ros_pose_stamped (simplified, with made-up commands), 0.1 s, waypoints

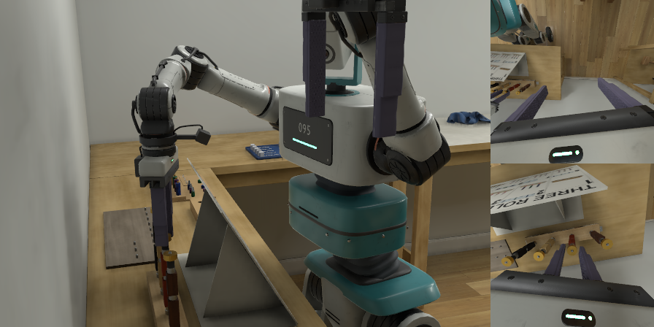R 480 23 207, 0 0 -100, 50 87 0, 35. L 383 485 508, 0 0 -100, 0 100 0, 128. Base. Camera 770 1033 635, -41 -87 -27, -90 43 -2
right_pose: {position: {x: 0.4795, y: 0.0233, z: 0.2067}, orientation: {x: 0.258, y: 0.966, z: 0.002, w: 0.001}}
right_gripper: {position: 0.0345}
left_pose: {position: {x: 0.3831, y: 0.4855, z: 0.5083}, orientation: {x: 0.001, y: 1.000, z: 0.001, w: 0.001}}
left_gripper: {position: 0.1280}
base: {forward: 0.0000, left: 0.0000, turn_left: 0.000}

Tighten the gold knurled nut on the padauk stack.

right_pose: {position: {x: 0.4801, y: 0.0238, z: 0.2060}, orientation: {x: 0.030, y: 1.000, z: 0.002, w: 0.000}}
left_pose: {position: {x: 0.3839, y: 0.4843, z: 0.5080}, orientation: {x: 0.001, y: 1.000, z: 0.001, w: 0.001}}
base: {forward: 0.0000, left: 0.0000, turn_left: -0.001}
